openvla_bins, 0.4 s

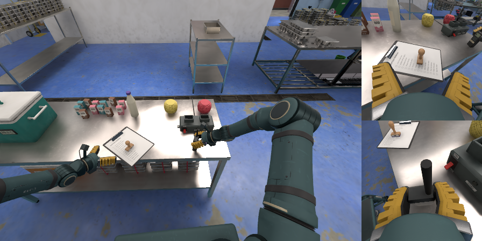R 85 116 862, -75 26 61, 31 -68 67, 45. L -375 167 761, 46 -27 84, 86 36 -36, 87. Camera 772, 0 -70 -71

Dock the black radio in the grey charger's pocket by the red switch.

127 91 101 120 139 137 103 128 128 128 128 128 128 255
